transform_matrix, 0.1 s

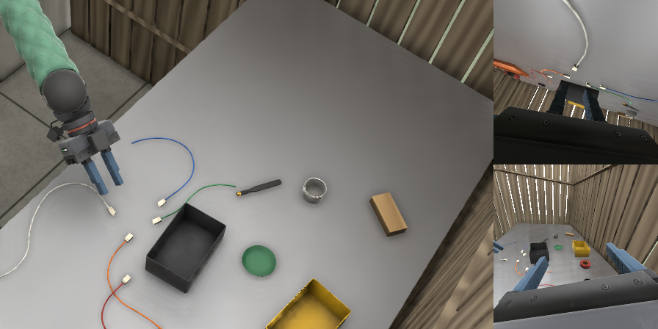R 864 20 243, 28 96 -7, 91 -24 33, 110. L 552 388 62, 75 -18 -63, 11 98 -15, 30. Camera 1108 -235 1405, -23 52 -82, 79 59 16
right matrix: -0.301 0.912 0.277 0.864 0.159 -0.239 0.958 0.020 0.940 0.332 -0.073 0.243; gripper: 0.110
left matrix: -0.651 0.113 0.751 0.552 -0.040 0.982 -0.183 0.388 -0.758 -0.149 -0.635 0.062; gripper: 0.030

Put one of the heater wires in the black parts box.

right matrix: -0.302 0.912 0.277 0.863 0.157 -0.239 0.958 0.019 0.940 0.333 -0.071 0.244
left matrix: -0.644 0.241 0.726 0.559 0.147 0.970 -0.192 0.375 -0.751 -0.017 -0.660 0.055
